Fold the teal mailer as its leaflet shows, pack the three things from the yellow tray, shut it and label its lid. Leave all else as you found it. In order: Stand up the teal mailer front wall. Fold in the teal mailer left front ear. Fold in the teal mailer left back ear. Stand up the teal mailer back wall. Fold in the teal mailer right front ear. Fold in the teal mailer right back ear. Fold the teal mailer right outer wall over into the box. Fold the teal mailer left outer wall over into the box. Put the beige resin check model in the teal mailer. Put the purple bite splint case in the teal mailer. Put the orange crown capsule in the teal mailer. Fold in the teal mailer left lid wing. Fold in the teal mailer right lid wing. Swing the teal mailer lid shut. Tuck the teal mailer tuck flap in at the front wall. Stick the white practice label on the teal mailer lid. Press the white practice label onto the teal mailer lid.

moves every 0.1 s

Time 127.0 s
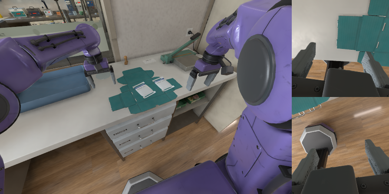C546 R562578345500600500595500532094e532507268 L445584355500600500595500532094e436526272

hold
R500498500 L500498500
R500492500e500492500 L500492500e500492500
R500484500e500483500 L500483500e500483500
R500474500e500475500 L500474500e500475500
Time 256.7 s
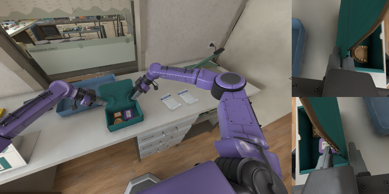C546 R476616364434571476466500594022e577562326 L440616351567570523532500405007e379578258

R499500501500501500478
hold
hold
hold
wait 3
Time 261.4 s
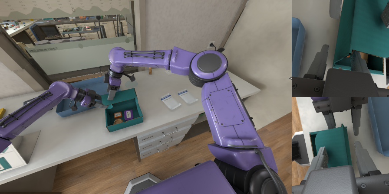C546 R449599350460591486466500594054e545540320 L440616351567570524533500406047e379578258

L476498487500498500513
L472503476497499508515
L480512462492500521500e490483482
L496522456488500530500e495479490
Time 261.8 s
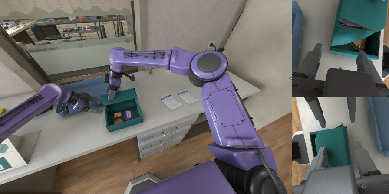C546 R449599350460591486466500594054e545540320 L432618342558579521534500406070e375575251

L511531459489500531500e501482501
L516533472492500523500e505491509
L514529486495500513500e505500510
Re501502502 L508522495e504504507
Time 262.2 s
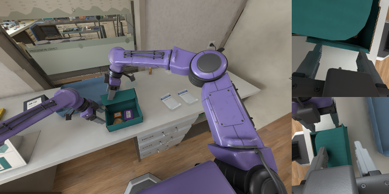C546 R448599350460591486466500594054e545541320 L436628333536592514535500406070e375571252

L503517500
L501511500
L500506501
hold
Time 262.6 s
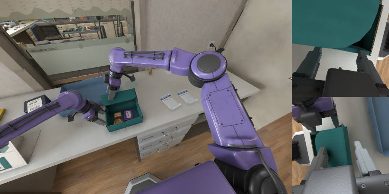C546 R449599350460591486466500594054e545541321 L437630333536592513535500406070e376572254

hold
R501505496503501501500
R503509489506502502500
R506514482510502503500
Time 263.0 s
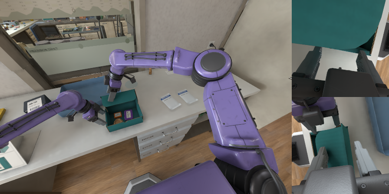C546 R449600348459590490467496594054e547540321 L437630333536592513535499406070e375572254

R507517479512501504500
R507521477513500504500
R507525477514500504500
R507528479514500504500
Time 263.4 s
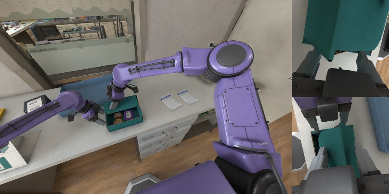C546 R452606340454589503469480593054e554533317 L437630333536592513535499406070e375573254

R506529482513500504500
R505528487512500504500
R503527491511500504500
R502525494511500503497
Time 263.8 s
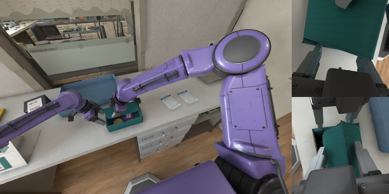C546 R453614335450585515470467589055e552526312 L437630333536592513535499406070e375573254

R501522495511500503508e468475469
R501519497510500502500e461475462
R501516498507500502500e457478459
R501513498505500501490e456482457
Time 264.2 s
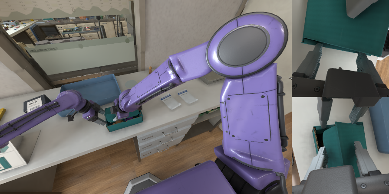C546 R454619333446581524471456585054e541517300 L437630333536592513535499406070e375572254

R500511498
R500509498497500498505
R499506501492500496506
R500503504487501495500
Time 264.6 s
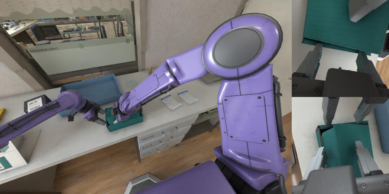C546 R455622331448582522470458586056e540518300 L437630333536592513535499406070e376572254

R502503504485501494494
R504505496481501493500
R504508488481500493517
R504512486485500495500
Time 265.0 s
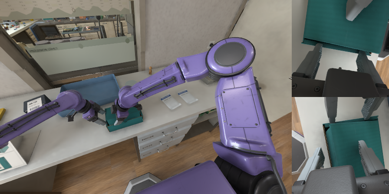C546 R456623330453588508469476592070e552531315 L437630333536592513535499406070e376572253

R504515489
R503518491
R502517493
R501513496
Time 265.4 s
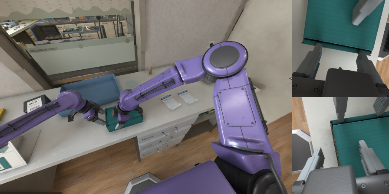C546 R457628326455589502468482593071e552534317 L437630333536592513535499406070e376572253

R500508499
hold
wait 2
R499496501 L500498501
R499491501 L497488501
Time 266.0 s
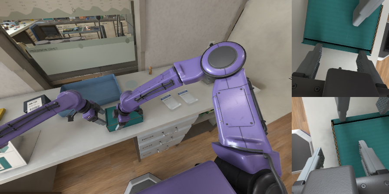C546 R457630325455589502468482593071e551534317 L437630333536592513535499406070e376572253

R499482501e511498500 L486470501501499503500
R502476503500499500460e515498500 L471454500503497506460
R512477513498499500460e527507505 L452452502505494511500
R523483527495499500475 L436460505506490516500
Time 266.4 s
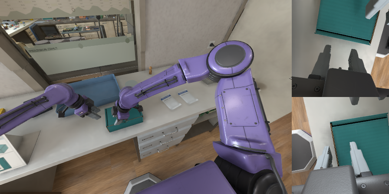C546 R458623326455589501468483593031e556533317 L429618333530594516537504407030e374567249

R531489539493500500500 L422475510508487521500
R534492545492500500500 L413486514510484526500e493493480
R535492546492500500500 L408494516513482529500e493499481
R535491544492499500500 L405497515515481532500e493504482
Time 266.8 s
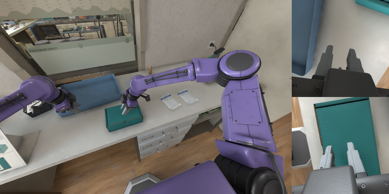C546 R468619340455589493468491594028e568541320 L402611336501596529548525416030e372563242

R535490543492499499500 L405500514517481533500
R533491541493499499500 L406502514518482534500
R524494530495500499500 L408509514519482533500
R513498516497500500500 L411515514519483532500e497515495
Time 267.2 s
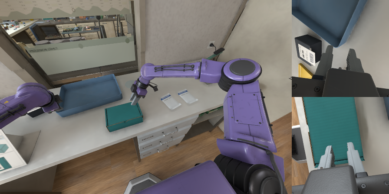C546 R479616354456588485467499594028e575548322 L371612341460581542549558435030e370565237

L414523512519485529500e498520500
L416529511518486527500e500523507
L418532510517488524500e502522512
R499500500e500500500 L424533510516489521500e505522517
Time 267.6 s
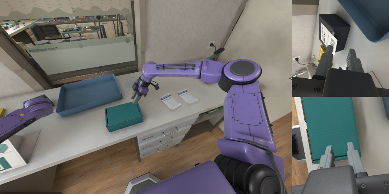C546 R481616355456588484467500594028e575548322 L346619345433558547538580455030e370571239

Re501501500 L447524507511493515500
hold
hold
L500501499
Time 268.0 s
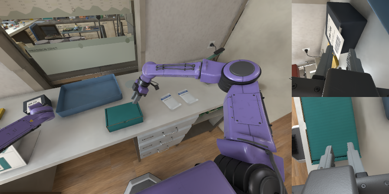C546 R480616355456588484467500594028e576548322 L329626347421541546528590468030e371576242

hold
hold
L490504505
R500500500 L481507510
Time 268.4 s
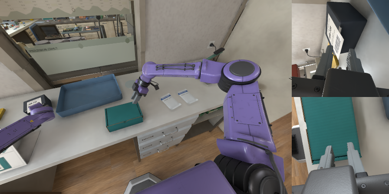C546 R480616355456588484467500594028e575548322 L328626347421541547527591467030e371576243

L477508512500500501500
L480507512
L488504508
L495501504500500500470
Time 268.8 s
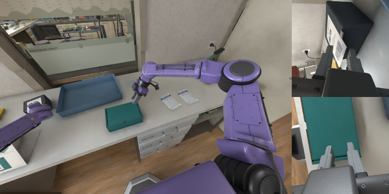C546 R480616355456588484467500594028e575548322 L322629351421540547527591467030e373577247

L499498500
L500496499
L501499499
L501502499
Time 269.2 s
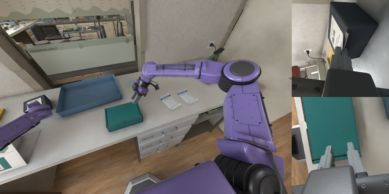C546 R480616355456588484467500594028e575548322 L320627352421539547526591468000e373577248

L501499499
L501495500
L501485501
L500475503
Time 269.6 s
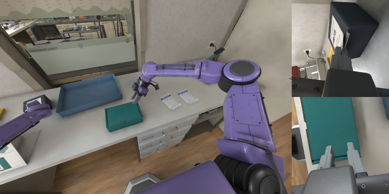C546 R480616355456588484467500594028e575548322 L321626352421540547527591468000e373576247

L500466505
L501463505e499492499
L505464505
L509469504
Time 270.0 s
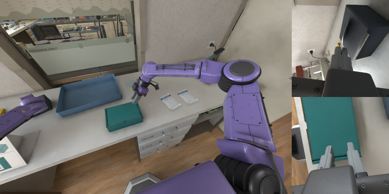C546 R480616355456588484467500594028e575548322 L321616353421540546527591467000e372572247

L508479503
hold
L502496501
hold
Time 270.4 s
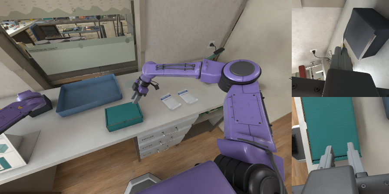C546 R480616355456588484467500594028e575548322 L323609354421540546527591467000e373571247

hold
hold
L500500499
L505499500
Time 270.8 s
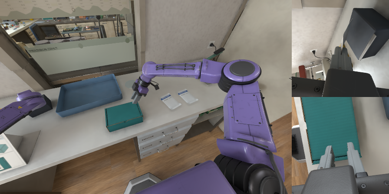C546 R480616355456588484467500594028e575548322 L323609354421540546527591467000e373570247

L528494505
L555489509500501500500
L578487510500502500500e505493510
L587488505500503500500e504497508
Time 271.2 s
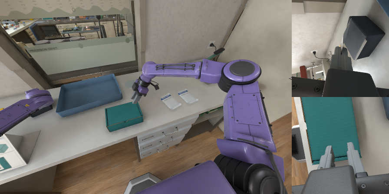C546 R480616355456588484467500594028e576548322 L337606356422540547527591467000e374569248

L590493498500505500500
L590497492500506500500
L589500488500506500500
L590500487500506500500e508498515
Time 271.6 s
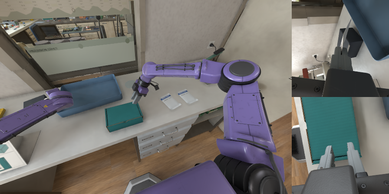C546 R480616355456588484467500594028e575548322 L367605355425540552525591466000e375568251

L591500487500507500500e512500521
L591500488500507500500e516500526
L591500487500507500500e521500532
L591500487500507500500e526499536
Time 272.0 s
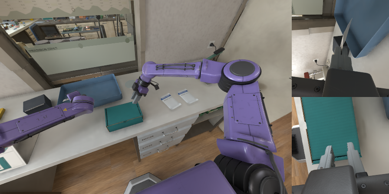C546 R480616355456588484467500594028e575548322 L397604351429540558522591464000e379567258

L591500486500507500500e533499540
L591501487500507500500e538497541
L591501487500507500500e545495542
L592502487500507500500e554485542
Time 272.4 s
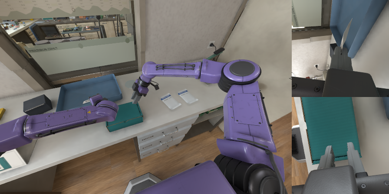C546 R480616355456588484467500594028e575548322 L427605346434540564519591463000e391567272

L591503487500507500500e564472539
L590504487500507500500e575463534
L590505486499507500500e579464526
L585506486499507500500e579470518
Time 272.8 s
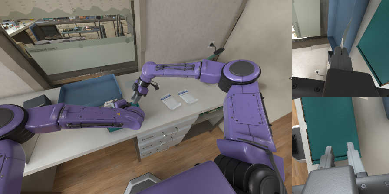C546 R480616355456588484467500594028e575548322 L454606343438539568516591462000e414557284

L561505490e557482510
L532503494
L508501498500501499500
hold
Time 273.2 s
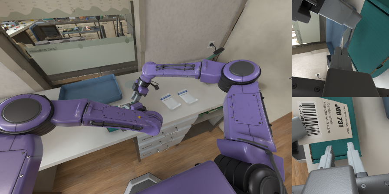C546 R480616355455588484467500594028e575548322 L473607339442540571513591460000e429552286

hold
hold
L501510501
L501520502500501500500
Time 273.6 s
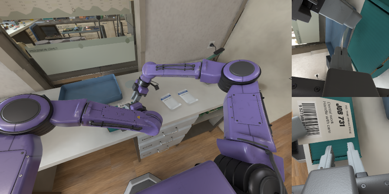C546 R480616355456588484467500594028e575548322 L473608339442540571514591460000e429552286

L500523502
L500518501
L500514498e502511503
R498500499 L502515494
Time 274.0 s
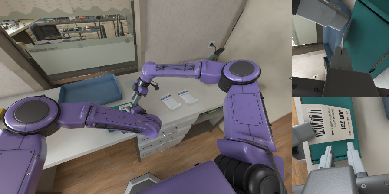C546 R480616355456588484467500594028e575548322 L473615340443540572514591460000e430556287

R488503495 L503518492
R475508491500501500500 L503521491
R463516487 L502521492
R458521486 L501520494
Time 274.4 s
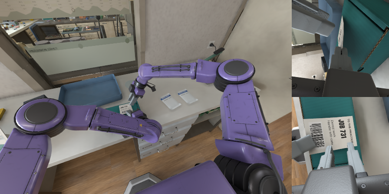C546 R475618353456588484467500594028e570548323 L473620338443540572513591460000e432558289

R463524487 L501516496e504509502
R473523490 L501513497e501509502
R486521495
R494517498
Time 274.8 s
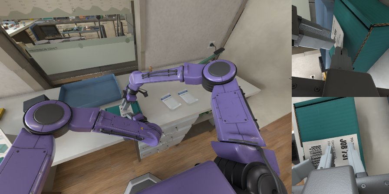C546 R464625349456588485467500595028e561550325 L474625336443540572514591460000e434561289

R499511500
L500499500500500500514
L500496500
L501494499500500500500
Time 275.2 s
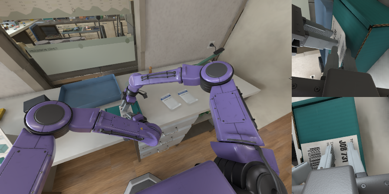C546 R463628349455588485468500595028e560551326 L474626336443540572514591460014e433562289

L503495493
L505497486
L508498477
L509498471e518484497
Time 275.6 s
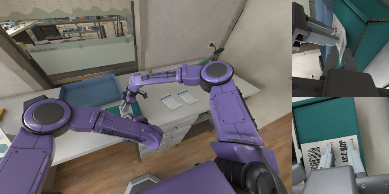C546 R463628349455588485468500595028e560551326 L475625333443540572514591460014e435558289

L507498476e515487497
Le508493498
hold
hold
